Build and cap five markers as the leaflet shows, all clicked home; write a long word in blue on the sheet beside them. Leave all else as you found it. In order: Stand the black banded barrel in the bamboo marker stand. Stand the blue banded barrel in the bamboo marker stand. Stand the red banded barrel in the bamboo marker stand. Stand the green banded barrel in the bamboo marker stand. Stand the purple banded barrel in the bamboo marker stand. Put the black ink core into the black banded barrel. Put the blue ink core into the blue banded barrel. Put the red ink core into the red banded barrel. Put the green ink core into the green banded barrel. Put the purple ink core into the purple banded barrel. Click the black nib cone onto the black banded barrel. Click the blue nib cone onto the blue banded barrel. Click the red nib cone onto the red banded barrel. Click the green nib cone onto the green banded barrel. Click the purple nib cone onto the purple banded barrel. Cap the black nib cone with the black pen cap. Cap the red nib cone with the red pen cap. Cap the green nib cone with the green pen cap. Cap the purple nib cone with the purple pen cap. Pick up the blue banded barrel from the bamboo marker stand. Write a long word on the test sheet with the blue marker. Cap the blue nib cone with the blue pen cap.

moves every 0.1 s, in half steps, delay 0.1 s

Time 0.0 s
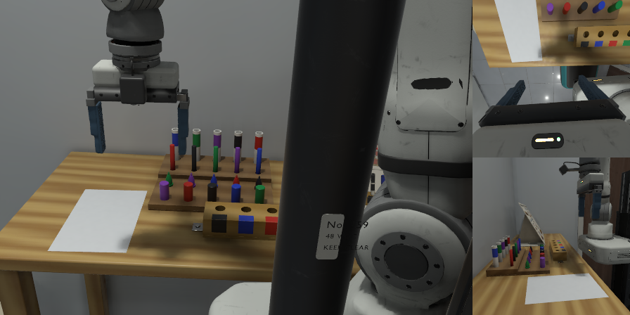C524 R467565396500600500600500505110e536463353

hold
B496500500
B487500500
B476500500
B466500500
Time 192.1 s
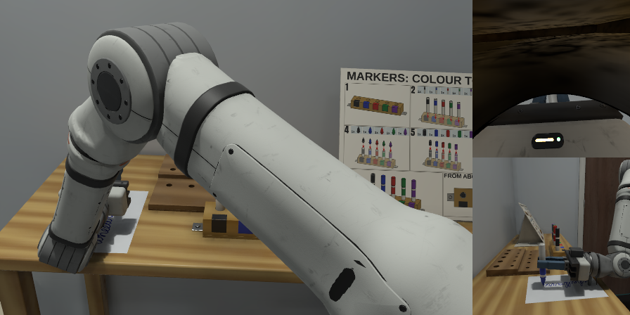C524 R440593440503492600400501503017e482524346

R501500503
R505500510
R499500513
R499500508
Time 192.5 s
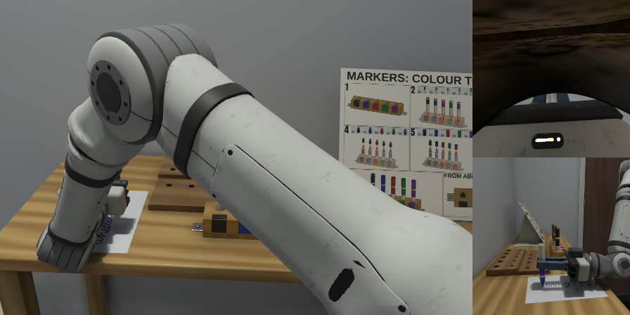C524 R440593441502492600400500503017e482525346

R508500501
R516500498
R517500500
R510500506
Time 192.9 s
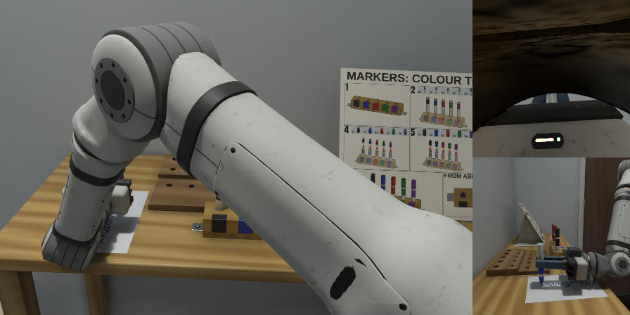C524 R442593442502492600400500502017e483524347

R501500509
R490500509
R482500508
R485500505
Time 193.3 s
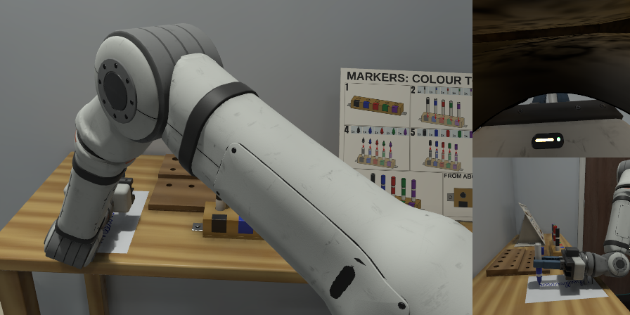C524 R442593443503492600400501503017e483525348

R502500501
R513500499
R516500502
R510500506
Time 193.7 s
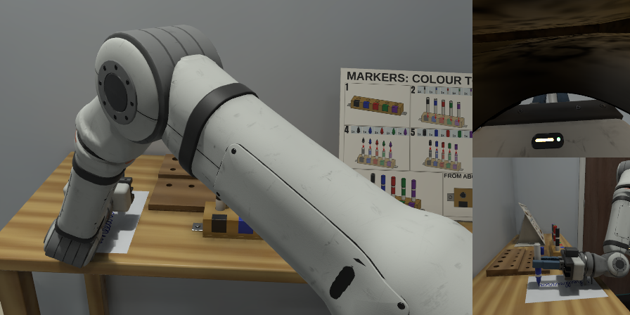C524 R442593444502492600400500502017e484525348

R500500511
R489500511
R483502506
R481500504
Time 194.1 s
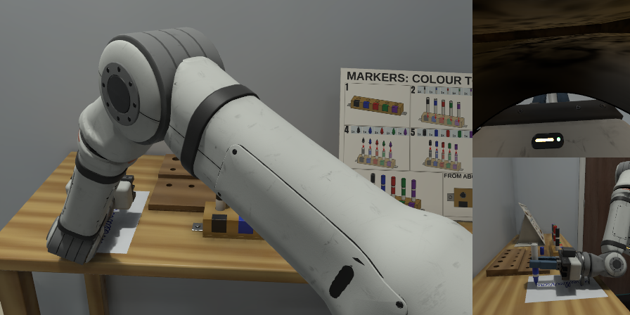C524 R442593446503492600400501503017e484526349

R492502503
R504502506
hold
hold
